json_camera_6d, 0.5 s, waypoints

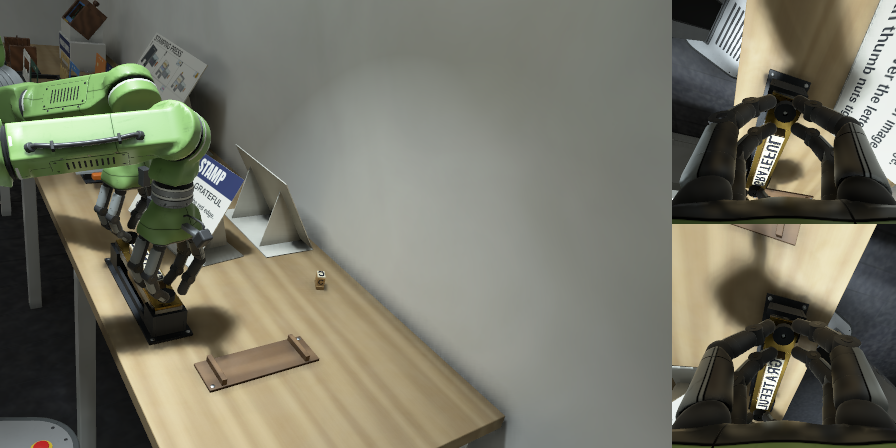R -268 97 895, -18 89 42, -63 22 -74, 18, tips 18 -17 147, 18 17 146, -18 16 147, -18 -16 147. L -379 8 1035, -18 89 43, 63 -23 74, 17, tips 18 17 147, 18 -17 147, -18 -16 147, -18 17 147. Base. Camera 600, 18 -89 -43
{"right": {"position": [-0.268, 0.097, 0.895], "rotation": [0.754, 0.403, -0.519, -0.631, 0.224, -0.743], "gripper": 0.018, "thumb": [0.018, -0.017, 0.147], "index": [0.018, 0.017, 0.146], "middle": [-0.018, 0.016, 0.147], "ring": [-0.018, -0.016, 0.147]}, "left": {"position": [-0.379, 0.008, 1.035], "rotation": [-0.760, -0.399, 0.513, 0.626, -0.234, 0.744], "gripper": 0.017, "thumb": [0.018, 0.017, 0.147], "index": [0.018, -0.017, 0.147], "middle": [-0.018, -0.016, 0.147], "ring": [-0.018, 0.017, 0.147]}, "base": [0.000, 0.000, 0.000]}

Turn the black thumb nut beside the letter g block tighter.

{"right": {"position": [-0.270, 0.108, 0.899], "rotation": [0.772, 0.395, -0.497, -0.609, 0.237, -0.757], "gripper": 0.003, "thumb": [0.018, -0.008, 0.147], "index": [0.018, 0.010, 0.146], "middle": [-0.018, 0.008, 0.147], "ring": [-0.018, -0.008, 0.147]}, "left": {"position": [-0.380, 0.019, 1.041], "rotation": [-0.776, -0.394, 0.493, 0.606, -0.244, 0.757], "gripper": 0.000, "thumb": [0.018, 0.007, 0.147], "index": [0.018, -0.006, 0.147], "middle": [-0.018, -0.008, 0.147], "ring": [-0.018, 0.008, 0.147]}, "base": [0.000, 0.000, 0.000]}
